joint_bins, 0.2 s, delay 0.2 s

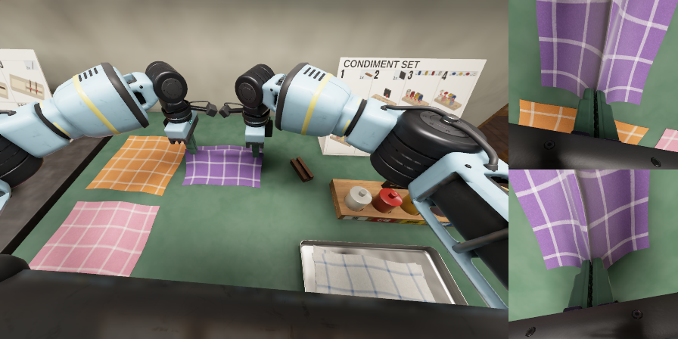R joints 116 2 -86 64 84 -92 -28, 574 26 69, 1 0 -100, 100 1 0, 2. L joints 113 39 -82 88 85 -93 -41, 572 226 70, 0 0 -100, -100 -1 0, 2. Torso joints 363. Base. Head 4 52. Camera 204 5 457, 61 4 -79, 7 -100 0

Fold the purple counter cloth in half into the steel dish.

132 128 132 128 130 123 128 7 133 128 131 128 131 122 128 6 128 128 128 128 128 128
